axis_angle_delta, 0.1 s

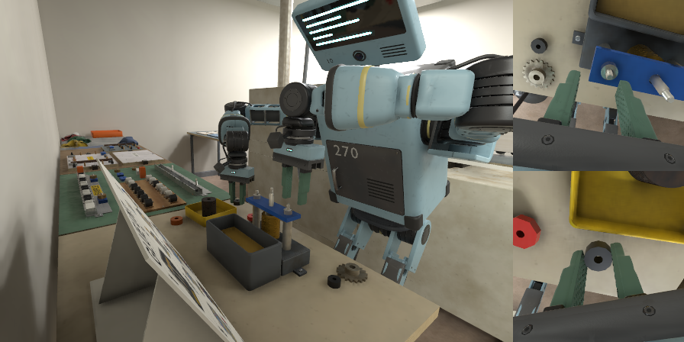R 404 -268 48, 0 0 -100, 46 -89 0, 27. L 468 72 174, 1 -1 -100, 0 -100 1, 39. Base. Camera 873 472 369, -58 -78 -24, -80 59 2

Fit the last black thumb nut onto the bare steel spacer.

right position: 1.5 4.2 4.1; rotation: 0.00 0.00 1.00 28.8; gripper: 1.6
left position: -1.2 5.0 -1.0; rotation: -0.58 0.64 0.52 0.1
base: 0.0 0.0 0.0
